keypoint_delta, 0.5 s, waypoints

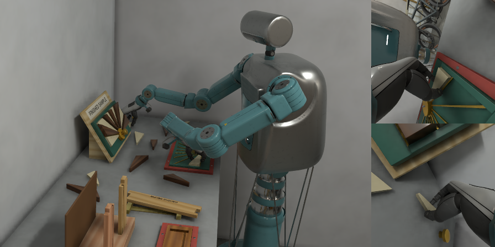R -246 753 2053, -1 96 28, -100 0 -3, 10, tips 15 30 125, 15 66 125, 6 44 75. L 103 738 1624, 13 87 48, -96 0 27, 14, tips 15 -26 124, 15 -66 125, 7 -45 63. Base. Camera 1529, 2 34 94, 100 -7 0

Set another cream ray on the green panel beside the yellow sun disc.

R500500500491500500510500501t501506498i501494498m500500496 L500501499496499503504499500t500501500i500499499m500500500 B500500500
